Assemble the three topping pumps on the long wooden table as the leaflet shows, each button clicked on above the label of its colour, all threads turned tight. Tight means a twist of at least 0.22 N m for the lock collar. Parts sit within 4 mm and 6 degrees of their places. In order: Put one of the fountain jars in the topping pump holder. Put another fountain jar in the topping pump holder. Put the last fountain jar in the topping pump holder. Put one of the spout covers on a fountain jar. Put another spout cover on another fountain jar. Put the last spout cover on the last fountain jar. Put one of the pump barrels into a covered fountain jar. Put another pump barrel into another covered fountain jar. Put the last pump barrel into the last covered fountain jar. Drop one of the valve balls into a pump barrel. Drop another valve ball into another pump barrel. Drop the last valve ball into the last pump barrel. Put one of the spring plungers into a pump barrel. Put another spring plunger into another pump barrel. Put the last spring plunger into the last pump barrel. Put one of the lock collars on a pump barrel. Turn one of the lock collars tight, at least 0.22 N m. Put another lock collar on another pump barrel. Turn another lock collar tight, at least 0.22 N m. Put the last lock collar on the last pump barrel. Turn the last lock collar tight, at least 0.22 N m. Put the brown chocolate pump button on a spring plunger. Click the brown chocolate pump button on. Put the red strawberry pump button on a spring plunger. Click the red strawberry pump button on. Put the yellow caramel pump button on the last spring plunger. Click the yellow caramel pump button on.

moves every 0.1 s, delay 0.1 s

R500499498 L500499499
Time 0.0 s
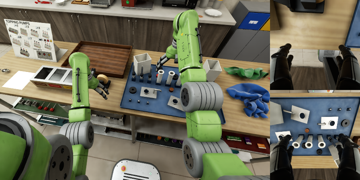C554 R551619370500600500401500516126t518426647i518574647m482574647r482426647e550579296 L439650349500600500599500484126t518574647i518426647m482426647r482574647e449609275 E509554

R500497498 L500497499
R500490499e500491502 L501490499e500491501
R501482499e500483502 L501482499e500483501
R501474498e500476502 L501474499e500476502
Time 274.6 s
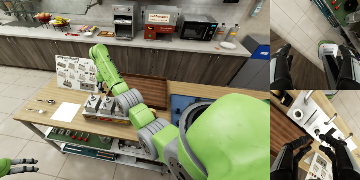C545 R455637386499600500419499441021t519482647i518519647m482518647r482482647e500596323 L374655270500600500582500557126t518574647i518426647m482426647r482574647e435618224 E465545

B461462500
B456457500
B453454500
B450452500
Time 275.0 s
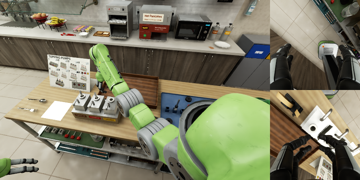C545 R454637386499600500419499441021t519482647i518519647m482518647r482482647e499597323 L373655270500600500582500557126t518574647i518426647m482426647r482574647e434618225 E465545

B448450500
B447449500
B447449500
B448450500
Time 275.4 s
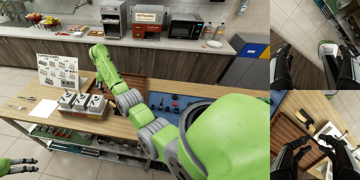C545 R454637386499600499419499441021t519482647i518519647m482518647r482482647e499596323 L372655270500600500582500557126t518574647i518426647m482426647r482574647e434618225 E465545

B451453500
B455456500
B459460500
B464465500
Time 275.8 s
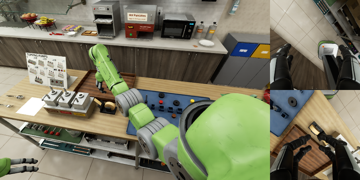C545 R453637386498600499419498441021t519482647i518519647m482518647r482482647e496596324 L372654271499600500582500557126t518574647i518426647m482426647r482574647e431618226 E465545

B469470500
B476476500
B483483500
B490490500
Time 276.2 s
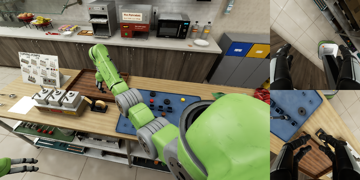C545 R453637386498600499419498441021t519482647i518519647m482518647r482482647e494596324 L372654271499600500582500557126t518574647i518426647m482426647r482574647e429618226 E465545

hold
hold
hold
hold
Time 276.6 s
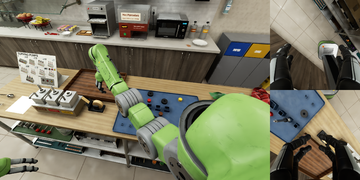C545 R453637386499600499419499441021t519482647i518519647m482518647r482482647e494596324 L372655271500600500582500557126t518574647i518426647m482426647r482574647e429618226 E465545

R503498498
hold
hold
hold
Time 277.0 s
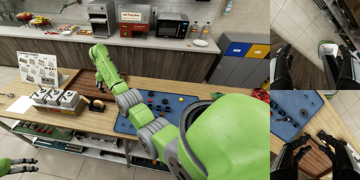C545 R453637386499600500419499441021t519482647i518519647m482518647r482482647e495596324 L372655270500600500582500557126t518574647i518426647m482426647r482574647e430618225 E465545

hold
hold
R512499504500502500500t500498500i500501500m500501500r500498500
R527499510500505500500i500502500m500502500
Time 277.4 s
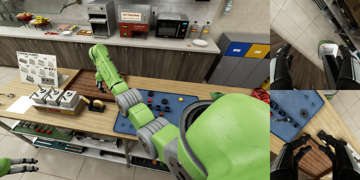C545 R454637386499600499419499441021t519482647i518519647m482518647r482482647e496596324 L372655271500600500582500557126t518574647i518426647m482426647r482574647e430618225 E465545

R542499516500508500500
R550499520500509499500
R555499522500510499500
R555500523500510499500
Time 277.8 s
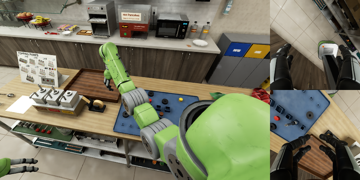C545 R470637393499600500413499451024t519480647i518520647m482520647r482480647e504597328 L372655271500600500582500557126t518574647i518426647m482426647r482574647e430618226 E465545

R555502523500510499500
R552506522501510499500
R541516516501508500500
R527527509500505500500
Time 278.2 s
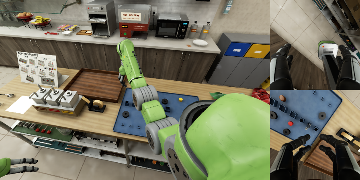C545 R492639403500600500407500464025t519480647i518520647m482520647r482480647e514599332 L372655271500600500582500557126t518574647i518426647m482426647r482574647e430618225 E465545

R513528503
R504522500
R500514499
R499508498
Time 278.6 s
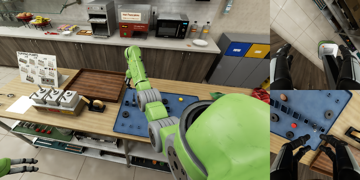C545 R497649405500600499406499466025t519480647i518520647m482520647r482480647e516604332 L372655270500600500582500557126t518574647i518426647m482426647r482574647e430618225 E465545

R500502498501500500500
hold
hold
R500499499
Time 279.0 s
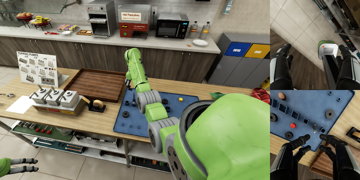C545 R497651405500600500406500466025t519480647i518520647m482520647r482480647e516605332 L372655271500600500582500557126t518574647i518426647m482426647r482574647e430618225 E465545

hold
hold
hold
hold
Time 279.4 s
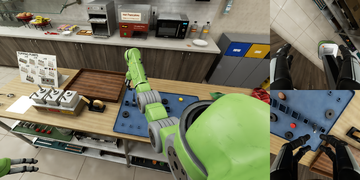C545 R497651405500600500406500466025t519480647i518520647m482520647r482480647e516605332 L372655271500600500582500557126t518574647i518426647m482426647r482574647e430618225 E465545

hold
R500499498
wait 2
R500510498
R501522497
R501530497
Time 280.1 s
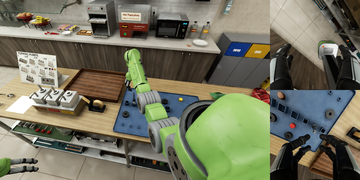C545 R496656405500600499406500466025t519480647i518520647m482520647r482480647e516607331 L372655271500600500582500557126t518574647i518426647m482426647r482574647e430618226 E465545

R501528499
R501523499
R501515499
R501509498
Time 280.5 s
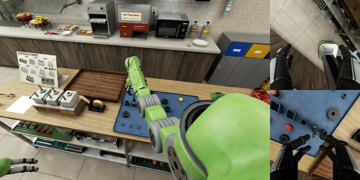C545 R497665405500600499406500466025t519480647i518520647m482520647r482480647e516611330 L372655270500600500582500557126t518574647i518426647m482426647r482574647e430618225 E465545

R500505498
hold
hold
hold
hold
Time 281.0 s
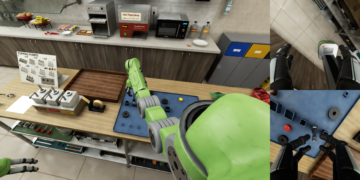C545 R497667405500600500406500466025t519480647i518520647m482520647r482480647e516612330 L372655271500600500582500557126t518574647i518426647m482426647r482574647e430618225 E465545

hold
Rt500505500i500495500m500495500r500505500
hold
Rt500505500i500495500m500495500r500505500
Rt500505500i500495500m500495500r500506500
Rt500505500i500495500m500495500r500505500
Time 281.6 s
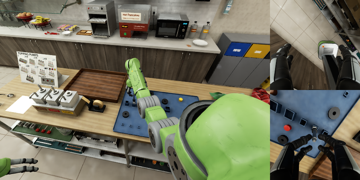C545 R497667405500600500406500466013t519486647i518515647m482515647r482485647e516612330 L372655271500600500582500557126t518574647i518426647m482426647r482574647e430618225 E465545

Rt500505500i500495500m500495500r500506500
Rt500501500i500499500m500494500r500506500
Rm500494500r500506500
Rt500500499m500494499r500506499
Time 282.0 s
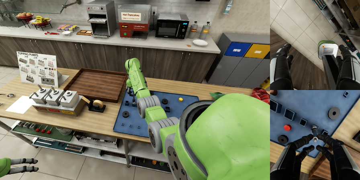C545 R497667405500600500406500466010t519488647i518514647m482508647r482492647e516612330 L372655271500600500582500557126t518574647i518426647m482426647r482574647e430618225 E465545

Rt500506498i500491497m500494497r500506497
Rt500515493i500479490m500483490r500518490
Rt500523488i500468482m500472482r500528481
Rt500524487i500466480m500470480r500530480
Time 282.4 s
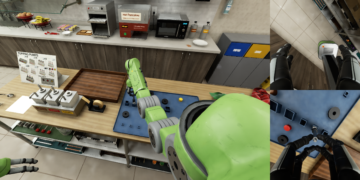C545 R497667405500600500406500466006t519490646i518512646m482505645r482495645e516612330 L372655271500600500582500557126t518574647i518426647m482426647r482574647e430618225 E465545

Rm500471481
R501492498
R501481498
R501466499
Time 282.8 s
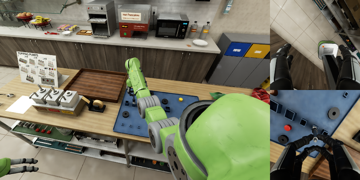C545 R497664404500600500406500466005t519490646i518512646m482505645r482495645e516612330 L372655270500600500582500557126t518574647i518426647m482426647r482574647e430618225 E465545

R500452499
R500442499
R500438498
R500437498
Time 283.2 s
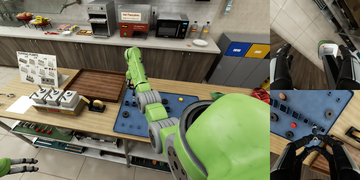C545 R497643405500600501406500466005t519490646i518512646m482505645r482495645e516601332 L372655270500600500582500557126t518574647i518426647m482426647r482574647e430618225 E465545

R500438498
R500445498
R501456498
R501469498
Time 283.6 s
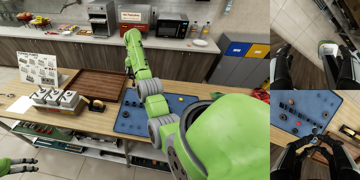C545 R497621405500600500406500466005t519490646i518512646m482505645r482495645e515585334 L372655271500600500582500557126t518574647i518426647m482426647r482574647e430618225 E465545

R501479499
R501488499
hold
R500498498
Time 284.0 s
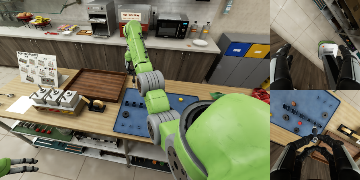C545 R497615405500600500406500466005t519490646i518512646m482505645r482495645e515580334 L372655270500600500582500557126t518574647i518426647m482426647r482574647e430618225 E465545

Re500490496
Re500490496
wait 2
B502502500
B508507500
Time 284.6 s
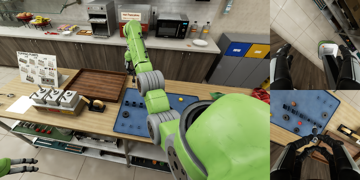C545 R497616405500600500406500466005t519490646i518512646m482505645r482495645e515580335 L372655271500600500582500557126t518574647i518426647m482426647r482574647e430618225 E465545

B517516500
B526525499
B534533499
B540538499
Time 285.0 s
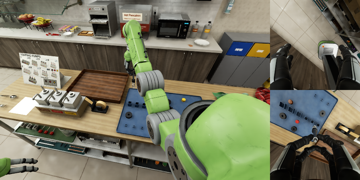C545 R495615405499600500406499466005t519490646i518512646m482505645r482495645e512580335 L371654271499600500582501557126t518574647i518426647m482426647r482574647e426618226 E465545

B546543500
B549546500
B550548499
B549547499
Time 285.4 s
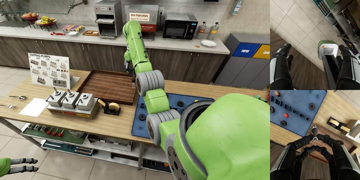C545 R497616405500600500406500466005t519490646i518512646m482505645r482495645e516580334 L372655271500600500582500557126t518574647i518426647m482426647r482574647e430618225 E465545

B547544499
B543541499
B537535499
B530529500
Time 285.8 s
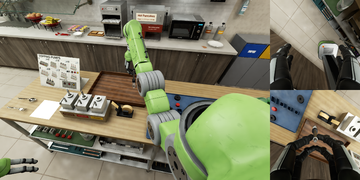C545 R497616404500600500406500466005t519490646i518512646m482505645r482495645e517580334 L373655270500600500582500557126t518574647i518426647m482426647r482574647e432618225 E465545

B523521500
B514513500
hold
hold
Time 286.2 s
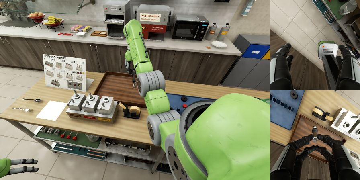C545 R498616404500600500406500466005t519490646i518512646m482505645r482495645e518580334 L374655270500600500582500557126t518574647i518426647m482426647r482574647e433618224 E465545

hold
hold
hold
hold
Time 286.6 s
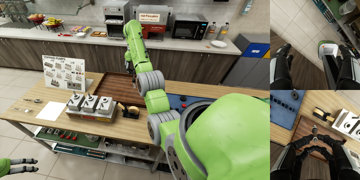C545 R496616405500600500406500466005t519490646i518512646m482505645r482495645e514580335 L372654271499600500582500557126t518574647i518426647m482426647r482574647e428618226 E465545

hold
hold
hold
hold
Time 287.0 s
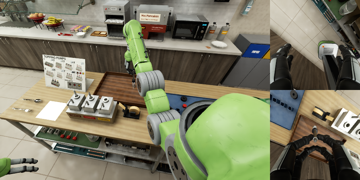C545 R497616405500600500406500466005t519490646i518512646m482505645r482495645e516580334 L372655270500600500582500557126t518574647i518426647m482426647r482574647e430618225 E465545

R489499493500498500500
R473499489500495500500e486494494 Le498501502
R457499483500493500500e479493491
R448498480500492500500e475496491
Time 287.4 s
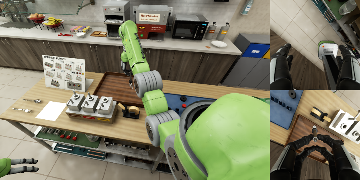C545 R487616401500600500408500461005t519490646i518512646m482505645r482495645e510579332 L372655270500600500582500557126t518574647i518426647m482426647r482574647e429619225 E465545

R443499477500491500500e471500492
R443498477500490500500e470499493
R444499477500490500500e470499493
R445500478500491501500e469498494
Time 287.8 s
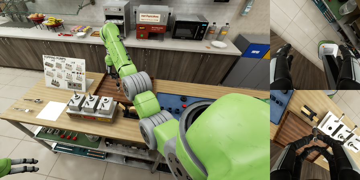C545 R464616393501600500414500449005t519490646i518512646m482505645r482495645e499578329 L372655271500600500582500557126t518574647i518426647m482426647r482574647e430618226 E465545

R450504480500492501500e472500495
R458509483500493501500e477501495
R475514489e486505496
R490517495501498501500
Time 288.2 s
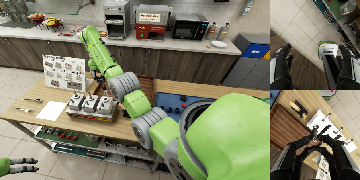C545 R446619387500600499419500441005t519490646i518512646m482505645r482495645e490578326 L372655271500600500582500557126t518574647i518426647m482426647r482574647e430618226 E465545

R501514498
R503509499
hold
hold
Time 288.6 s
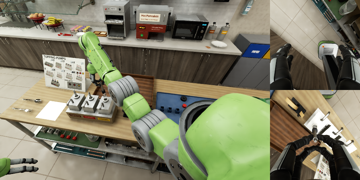C545 R446623386500600500420500440005t519490646i518512646m482505645r482495645e489582326 L372654270500600500582500557126t518574647i518426647m482426647r482574647e430618225 E465545

hold
hold
hold
hold
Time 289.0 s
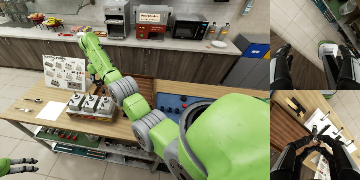C545 R446623387500600500420500440005t519490646i518512646m482505645r482495645e490582326 L372654270500600500582500557126t518574647i518426647m482426647r482574647e430618226 E465545

hold
hold
R502505499499500500500
R502512500498501501500
R502516500
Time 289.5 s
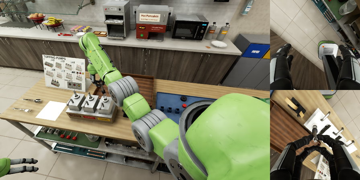C545 R446626387499600499419499441005t519490646i518512646m482505645r482495645e490583326 L372654271500600500582500557126t518574647i518426647m482426647r482574647e430618226 E465545

R501518500
R501525499
R501530498
R502534498
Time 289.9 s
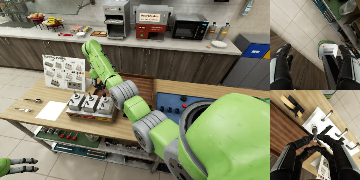C545 R446636387499600498419498441005t519490646i518512646m482505645r482495645e490590326 L372654270500600500582500557126t518574647i518426647m482426647r482574647e430618225 E465545

R502534498
R502529499
R501523499
R501514499
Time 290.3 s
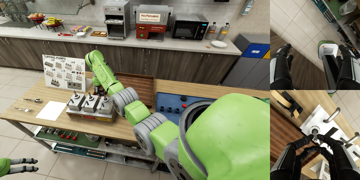C545 R446649387499600498419498441005t519490646i518512646m482505645r482495645e491597325 L372654270500600500582500557126t518574647i518426647m482426647r482574647e430618225 E465545

R501508498
hold
R501500498 L501499499
hold
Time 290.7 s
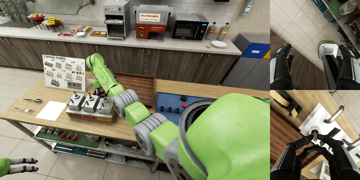C545 R446651387499600499419498441005t519490646i518512646m482505645r482495645e491599325 L372654270500600500582500557126t518574647i518426647m482426647r482574647e430618226 E465545

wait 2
R502499499t500512495i500482492m500484492r500516492
Rt500499500i500499500m500499500r500501500
Ri500501500m500501500r500499500
Rt500499500i500501500m500501500r500499500
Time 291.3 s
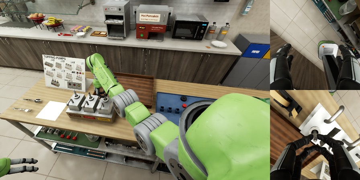C545 R446651387499600499419498441008t519489647i518513647m482506646r482494646e491599325 L372654271500600500582500557126t518574647i518426647m482426647r482574647e430618226 E465545

Rt500499499i500502499m500501499r500499499
Rt500498499i500502499m500502499r500498499
Rt500493500i500507500m500509500r500491500
Ri500505500m500509501r500490501
Rt500496500i500502500m500508501r500491501
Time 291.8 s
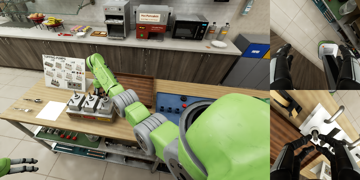C545 R446651387499600498419498441021t519482646i518519647m482514646r482487646e491599325 L372654271500600500582500557126t518574647i518426647m482426647r482574647e430618226 E465545

Rt500499500
R501492498
R501478498
R501469499
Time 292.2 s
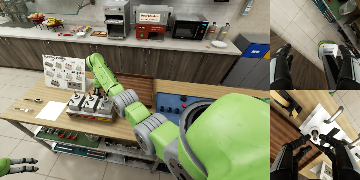C545 R446649387499600498419498441021t519481646i518519646m482518646r482482646e491599325 L372654271500600500582500557126t518574647i518426647m482426647r482574647e430618226 E465545

R502469499
R502476499
R501483499m500501500
R501491499
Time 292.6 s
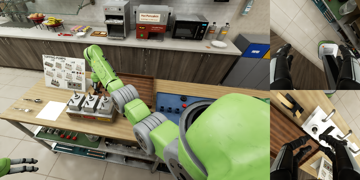C545 R446637387499600499419498441021t519481646i518519646m482518646r482482646e490592326 L372654271500600500582500557126t518574647i518426647m482426647r482574647e430618226 E465545

hold
hold
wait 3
B498498500
B492492500
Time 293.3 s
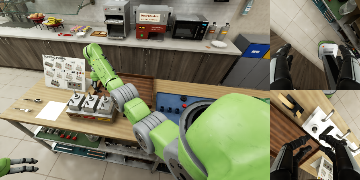C545 R446637387499600498419498441021t519481646i518519646m482519646r482482646e491591326 L372654271500600500582500557126t518574647i518426647m482426647r482574647e430618226 E465545

B483483500
B474474500
B466466500
B459460501
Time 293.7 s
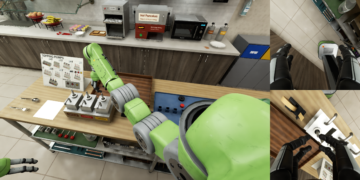C545 R447637386499600498419498441021t519481646i518519646m482519646r482482646e497591325 L374655270500600500582500557126t518574647i518426647m482426647r482574647e436618224 E465545

R506497498 B454455501
B452453500
B451451500
B453453500
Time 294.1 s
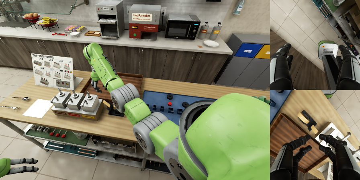C545 R446636387499600499419498441021t519481646i518519646m482519646r482482646e493591326 L372654271500600500582500557126t518574647i518426647m482426647r482574647e433618225 E465545

B456456501
B461461500
B467467500
B475475500
